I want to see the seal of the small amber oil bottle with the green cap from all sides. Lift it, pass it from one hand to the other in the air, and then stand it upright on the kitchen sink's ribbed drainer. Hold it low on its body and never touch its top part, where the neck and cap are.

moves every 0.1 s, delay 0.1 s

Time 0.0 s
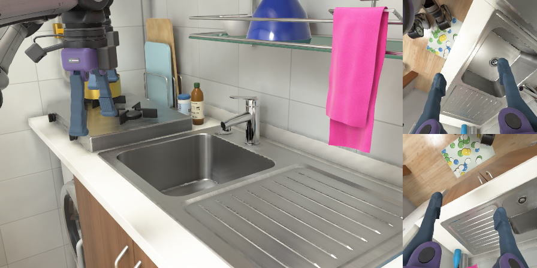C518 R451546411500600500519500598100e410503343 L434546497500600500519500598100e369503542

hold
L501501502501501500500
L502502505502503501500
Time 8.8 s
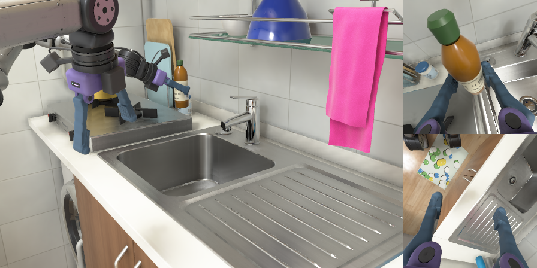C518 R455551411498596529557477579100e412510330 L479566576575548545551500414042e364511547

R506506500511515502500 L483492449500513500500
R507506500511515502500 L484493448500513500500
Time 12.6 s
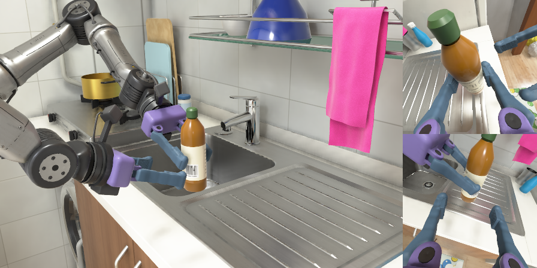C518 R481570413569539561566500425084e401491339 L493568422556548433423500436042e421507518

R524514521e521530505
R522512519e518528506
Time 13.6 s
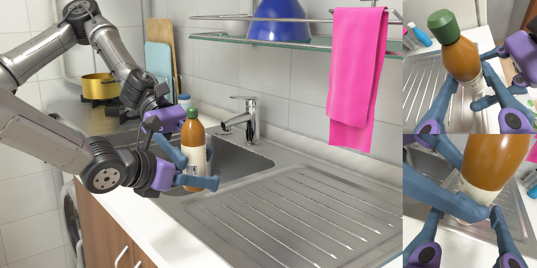C518 R494578425569538561566499425084e413508344 L493568422556548433423500436042e421507518

R500500500500500500461
hold
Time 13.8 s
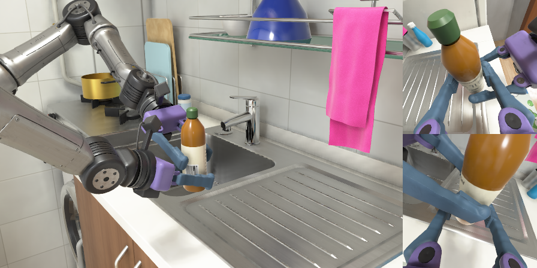C518 R494578425569538561566499425047e413508344 L493568422556548433423500436042e421507518

hold
hold
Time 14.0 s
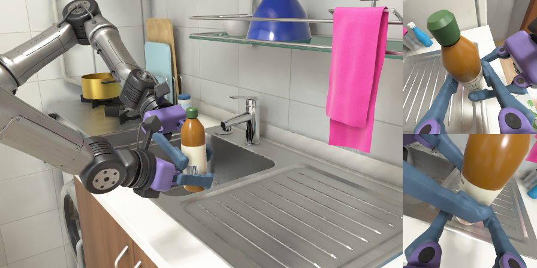C518 R494578425569538561566499425046e413508344 L493568422556548433423500436042e421507518

hold
hold
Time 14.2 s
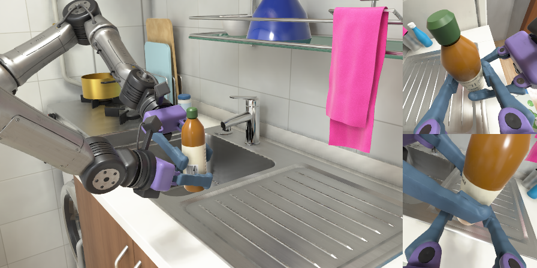C518 R494578425569538561566499425044e413508344 L493568422556548433423500436043e421507518

R500499500500500500493
R500499500500500500504
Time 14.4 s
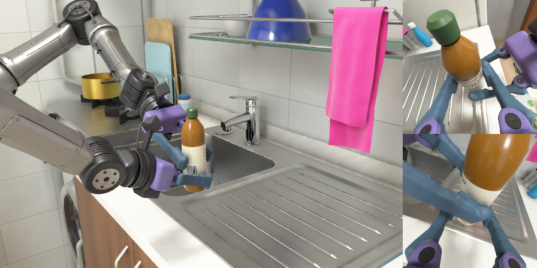C518 R494578425569539561566499425044e413508344 L493568422556548433423500436043e421507518

hold
hold
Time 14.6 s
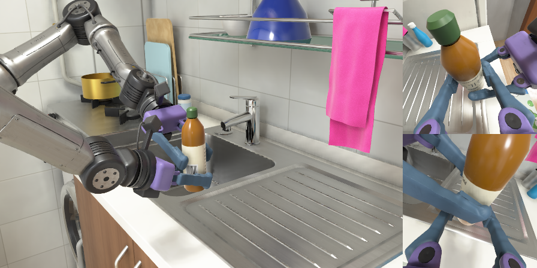C518 R494578425569539561566499425043e413508344 L493568422556548433423500436043e421507518

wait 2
L499500500500501501515
hold
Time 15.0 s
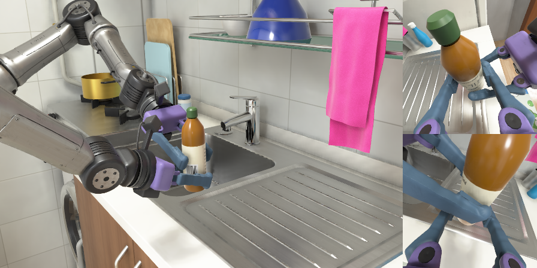C518 R494578425569539561566499425044e413508344 L493568422556548433423500436043e421507518

L499500500500500500500
hold
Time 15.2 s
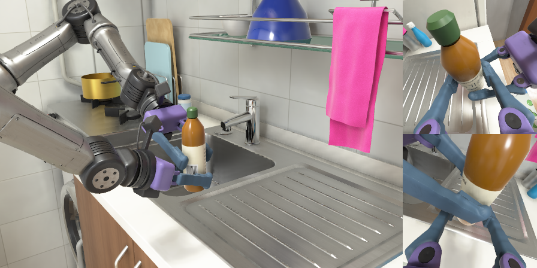C518 R494578425569539561566499425044e413508344 L493568422555549432423500437043e420506518

R500500500500500500504
hold
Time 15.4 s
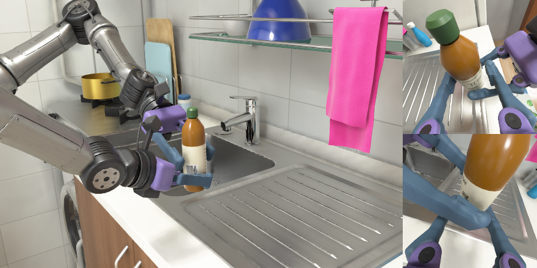C518 R494578425569539561566499425043e413508344 L493568422556549433423500436058e420507518

L500498501
L498495504
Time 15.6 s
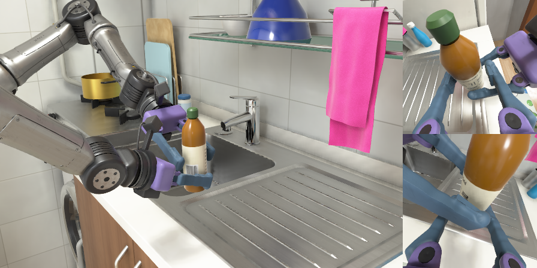C518 R494578425569539561566499425043e413508344 L493568422555549432423500436058e420507518

L494490507
L490482512
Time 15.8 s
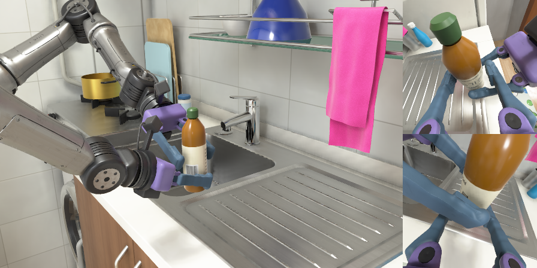C518 R494578425569539561566499425043e413508344 L493567423555549432423500437058e419505518

R500499501 L486477518
R501500502 L481475523
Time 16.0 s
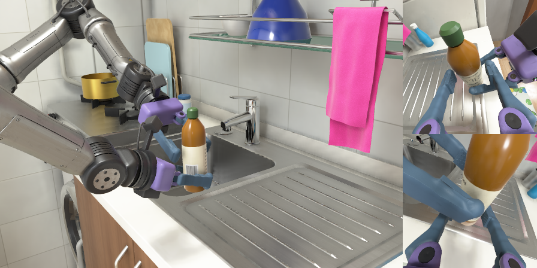C518 R494578425569539561566499425043e413508344 L491564425556548432423500436058e415501519

R504503505e503507502 L478475527
R507506509e506513502 L475475530
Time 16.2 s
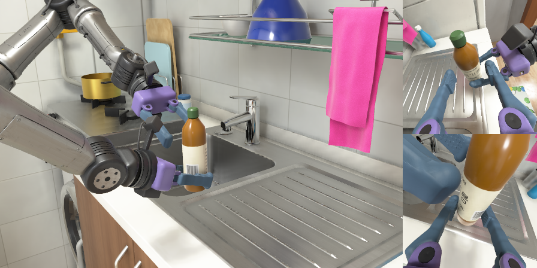C518 R494578425569539561566499425043e413508344 L486558430556548432423500437058e408495521

R510509512e508517506 L474476531500500500540
R513511515e509522510 L476477530501500500540
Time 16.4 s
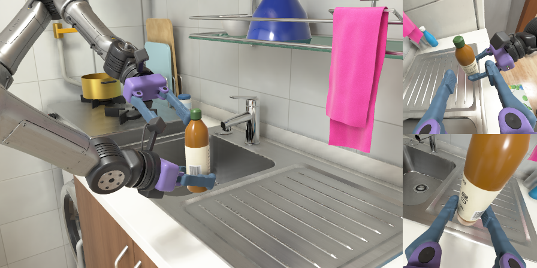C518 R496580427569539561566499425043e414511345 L481552437556548432423500437058e397489522

R515514519e509527513 L479481526501500501540e458483497
R517517520501500501500e509529518 L486487518500500501528e471493502
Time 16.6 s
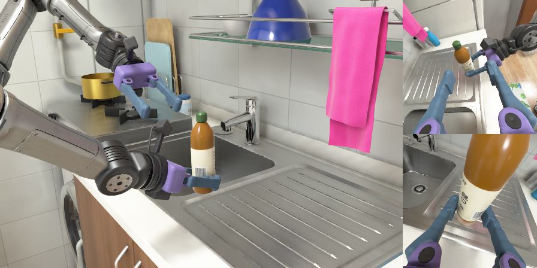C518 R499582431569539561566499425043e416516347 L475547444556548432423500436072e386484522

R518519521e507531521 L492493511e484497502
R516521519500500500500e505532520 L497497504e493498500
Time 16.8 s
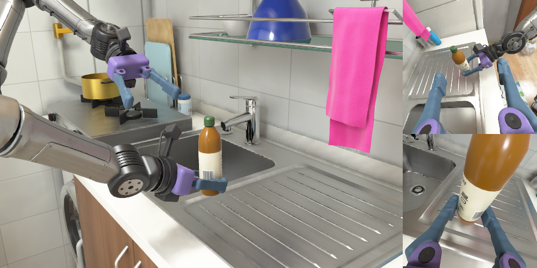C518 R503586435569539561567500425043e418523351 L472544448556548432423500436100e379482522

R512521515 L499499500501500500500e498499499
R509520511500500500500
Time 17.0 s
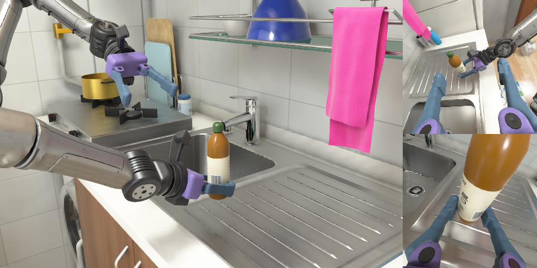C518 R507591439568540561567501426043e419530355 L471543449555548432423499436100e378482523

R506519508
R503516505
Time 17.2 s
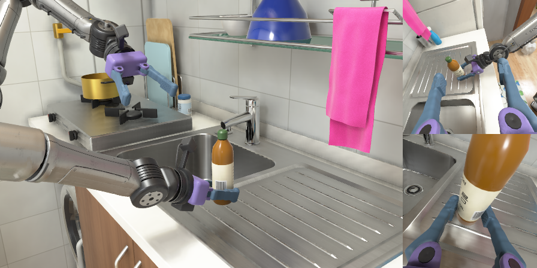C518 R509595442568540562567501426043e420537359 L471543449556549433423500436100e377482522

R501514502 L500500500
R500510500
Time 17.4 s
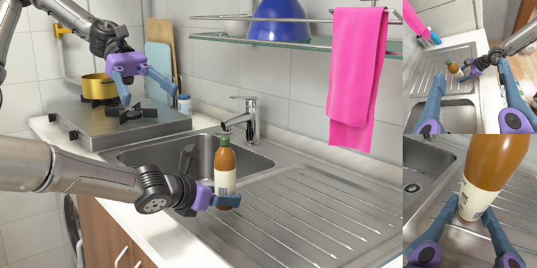C518 R510599443568540561567501426043e420541360 L471543449556549433423500436100e377482522

R500507500
hold
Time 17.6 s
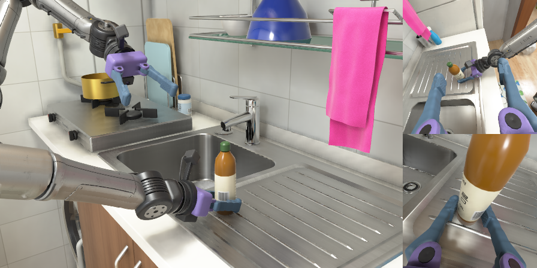C518 R510602443568540561567501426043e420544360 L471543449555549433423500436100e378482522

R499502500
hold
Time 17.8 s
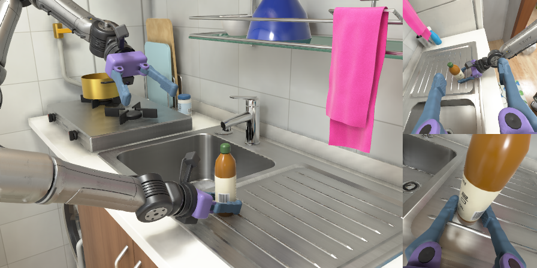C518 R510603443568539561567501425043e420545360 L471543449556549433423500436100e378482522

hold
R500501500500500500527
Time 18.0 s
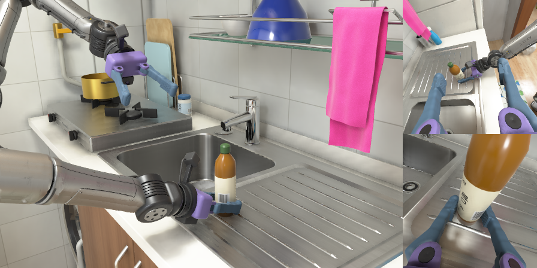C518 R510603443568539561567501425043e420545360 L471543449556549433423500436100e378482522

hold
R500501500
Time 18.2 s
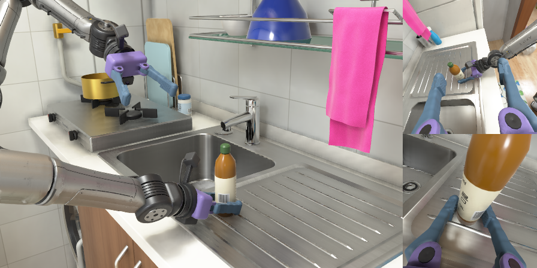C518 R510603443568539562567501425053e420545360 L471543449556549433423500436100e378482522

hold
R498499499500499500530
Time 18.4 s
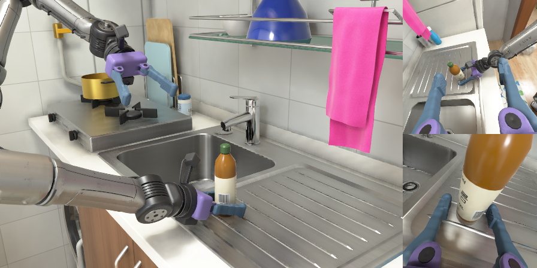C518 R510603443568539562567501425070e420545360 L471543449555549433423500436100e378482522

R495497496
R489493490
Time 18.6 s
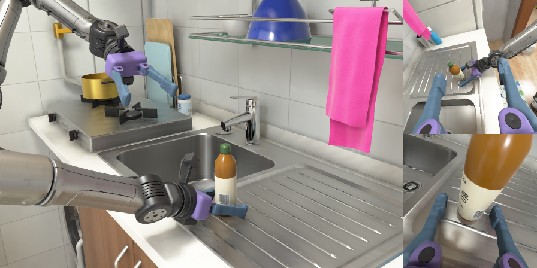C518 R509603443568539562567501426096e420545359 L471543449555549433423500436100e378482522

R481488482e501470477
R476482477e500467469
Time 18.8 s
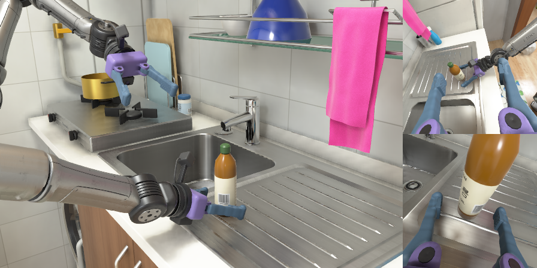C518 R506601440568539562567501426100e421541356 L471543449555549433423500437100e378482522

R473476475e497465466
R472472475e493463467
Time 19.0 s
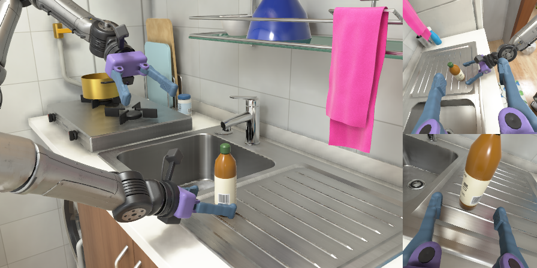C518 R500596435568539562567501426100e421534350 L471543449555549432423500437100e378482522

R473471477e489462471
R476474480e488467477
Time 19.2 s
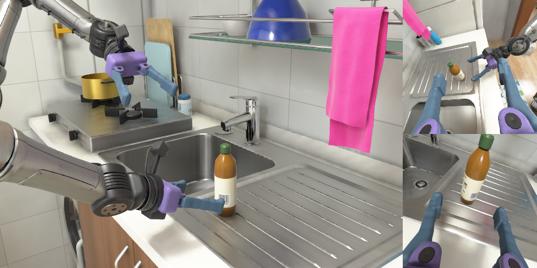C518 R494590429568539562567501426100e419525342 L471543449555549432423500437100e378482522

R483481486e490477484
R491489492e494487490
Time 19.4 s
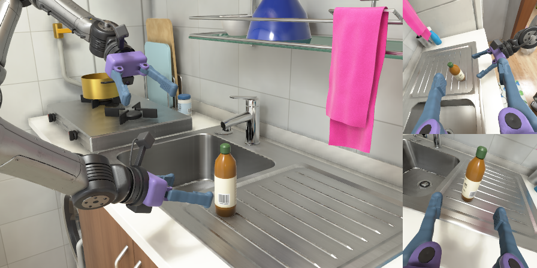C518 R489585425568539562567501426100e416518337 L471543449555549432423500437100e378482522

R497495497e498496495
Re499499498
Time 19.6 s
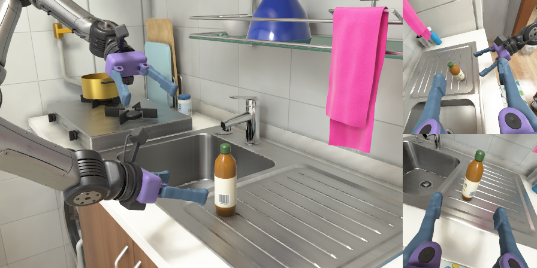C518 R487583423568539562567501426100e415514335 L471543449556549433423500436100e378482522

R500500500
hold
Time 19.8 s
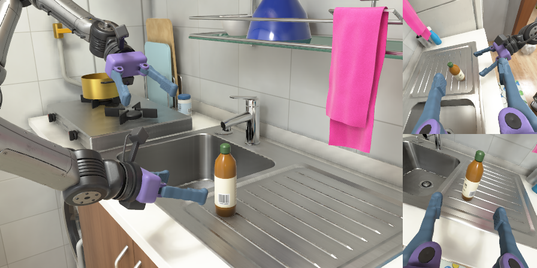C518 R487583423568539562567501426100e415514334 L471543449555549433423500437100e378482522

hold
hold
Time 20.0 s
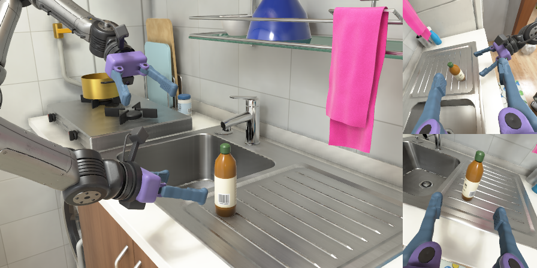C518 R487583423568539562567501426100e415514334 L471543449556549433423500436100e377482522

hold
hold
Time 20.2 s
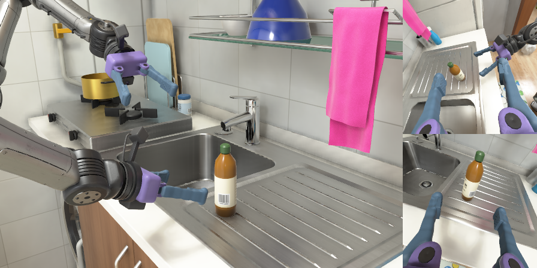C518 R487583423568539562567501426100e415514334 L471543449556549433423500436100e377482522

hold
hold
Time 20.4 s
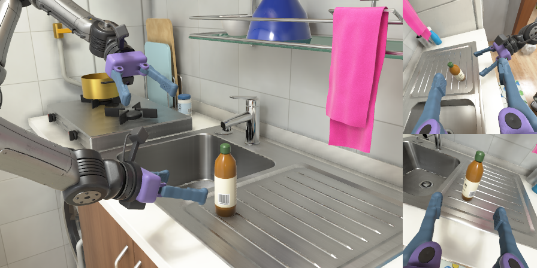C518 R487583423568539562567501426100e415514334 L471543449556549433423500436100e377482522

done
